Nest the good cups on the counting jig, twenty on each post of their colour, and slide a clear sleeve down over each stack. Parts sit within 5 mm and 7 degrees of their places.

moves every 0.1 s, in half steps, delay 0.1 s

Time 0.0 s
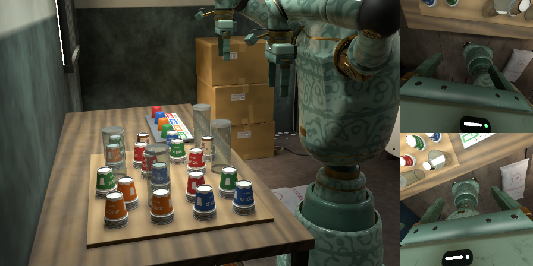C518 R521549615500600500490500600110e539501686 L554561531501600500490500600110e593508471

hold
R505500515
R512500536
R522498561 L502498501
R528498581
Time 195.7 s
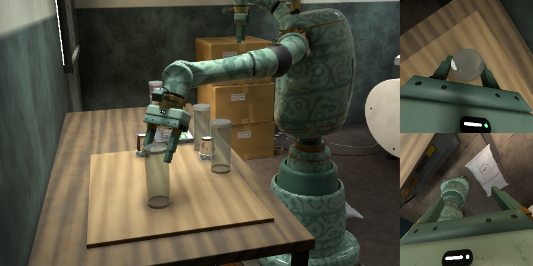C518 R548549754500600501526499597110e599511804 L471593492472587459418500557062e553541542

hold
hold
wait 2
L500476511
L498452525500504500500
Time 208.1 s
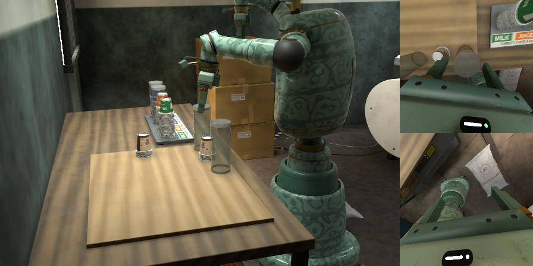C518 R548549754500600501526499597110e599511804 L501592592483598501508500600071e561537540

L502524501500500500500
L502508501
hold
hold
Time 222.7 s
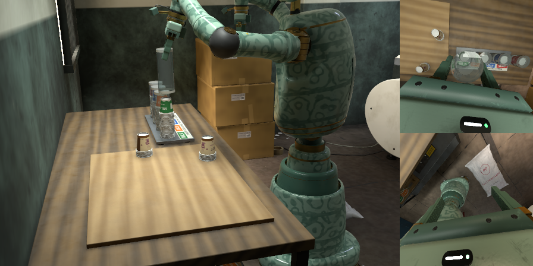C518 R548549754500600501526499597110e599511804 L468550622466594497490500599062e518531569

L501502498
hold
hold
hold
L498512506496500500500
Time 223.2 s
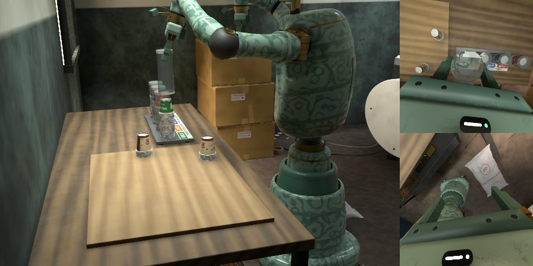C518 R548549754500600500526499597110e599511804 L468550622466594496490500600062e518532569

L493524512491500501500
L493538517489500500500
L498546516487500499500
L501550513489500500500
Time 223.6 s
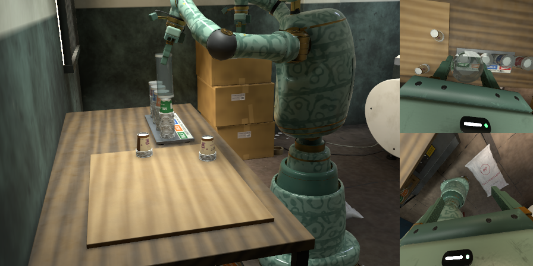C518 R548549754500600500526499597110e599511804 L466557625466594490490507599062e516534572

L501548509492500499500
L500540504
L502528501498500499500
L502520494
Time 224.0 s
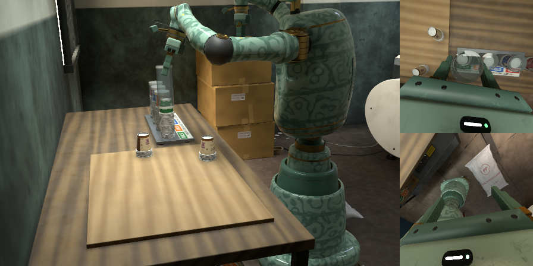C518 R548549754500600500526499597110e599511804 L466566627467593486490512599062e515538573

L503516493
L503516493504500502500
L502514490508500501500
L501518487513500501500
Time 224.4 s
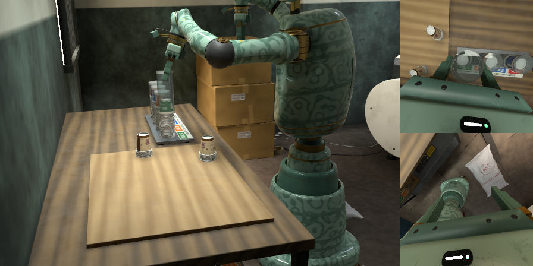C518 R548549754500600500526500597110e599511804 L467570625467593487490510599062e517541571

L501524487514500502500e521534474
L503540488512500503500
L502550490508500501500
L502534494
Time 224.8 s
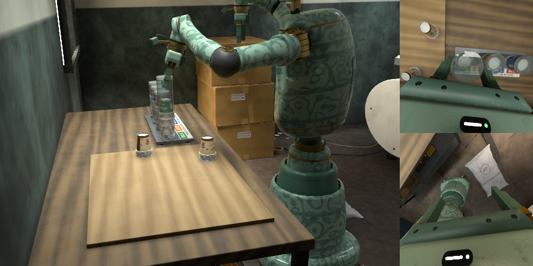C518 R548549754500600500526500597110e599511804 L467577623466594495490501600062e521548566

L501510498
hold
hold
L500522500
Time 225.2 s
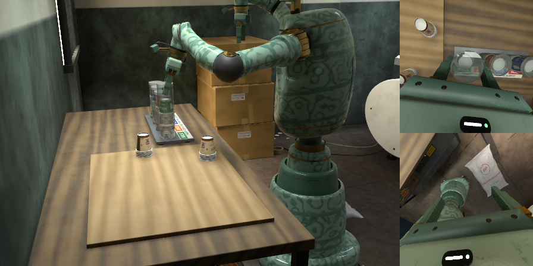C518 R548549754500600500526500597110e599511804 L467580622466594496490500600062e521549565

L500544500
L500554500
L500548500
L503528499
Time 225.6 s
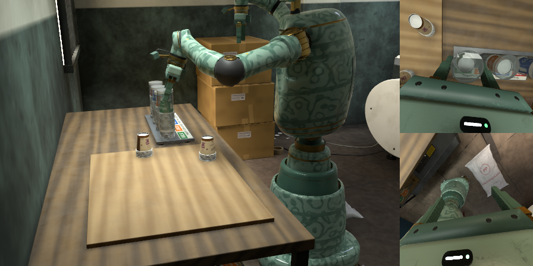C518 R548549754500600500526499597110e599511804 L467589622466594496490500600062e523553565

L503508499
hold
hold
L500506500
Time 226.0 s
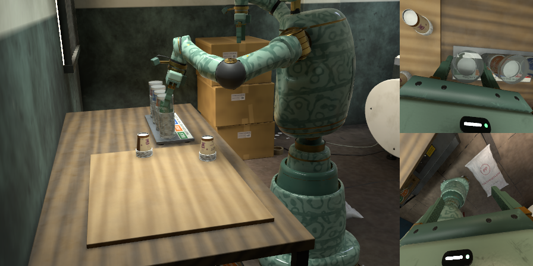C518 R548549754500600500526500597110e599511804 L467591622466594496490500600062e523554564

L502512501500500500513
L502510501
hold
hold
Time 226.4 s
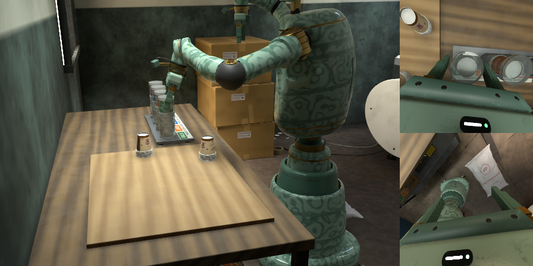C518 R548549754500600500526499597110e599511804 L467593622466594496490500600075e523555564

L500494500500500500497
L501466498
L504436495
L512414487
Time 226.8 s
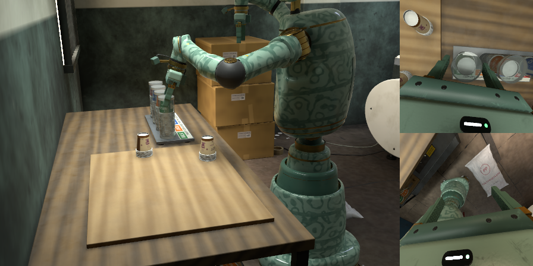C518 R548549754500600501526499597110e599511804 L467587622466594497490500600075e523552564

L518408477500500500536
L532416459
L545430443
L555450428
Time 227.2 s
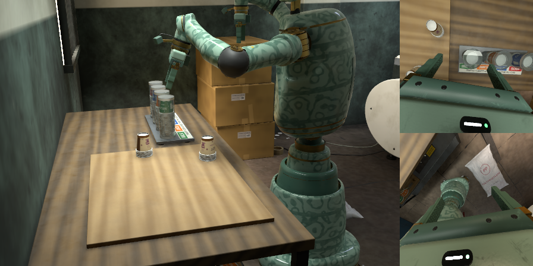C518 R548549754500600500526500597110e599511804 L474569614465594497491500600110e528542558

L561470419
L562482415
L562488417
L554492431
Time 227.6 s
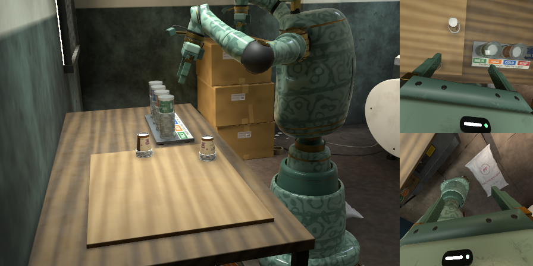C518 R548549754500600500526500597110e599511804 L486564597465594497491500600110e546538545

L541496447
L523498470
L506498490500500500500
L501500498
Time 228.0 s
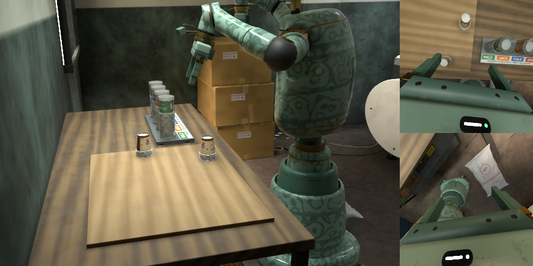C518 R548549754500600500526500597110e599511804 L492564590466594497491500600110e556536541

hold
hold
hold
hold
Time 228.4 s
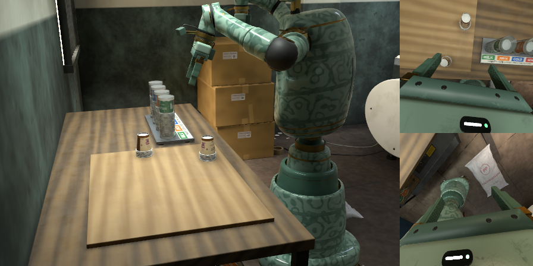C518 R548549754500600501526499597110e599511804 L492564590466594497490500600110e556536541

hold
hold
hold
hold
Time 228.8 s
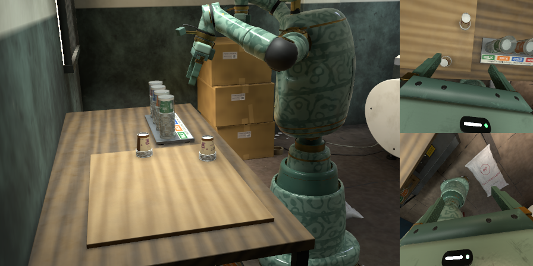C518 R548549754500600501526499597110e599511804 L492564590466594497490500600110e556536541

done
